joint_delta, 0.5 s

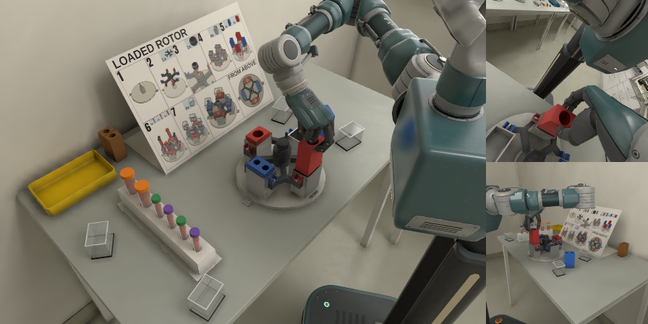R joints 104 67 -102 133 132 -85 -88, 262 -154 964, 0 0 -100, -86 50 1, 33, tips 15 21 124, 24 69 126, 7 69 125, -10 42 56, -22 42 51. Torso joints 640. Base. Camera 263 551 1583, 17 -69 -71, -97 -23 -1

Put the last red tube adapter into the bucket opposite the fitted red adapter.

R452493451498428551472485t502526493i498486497m499487496r500500500l501500501 T501 B500500500
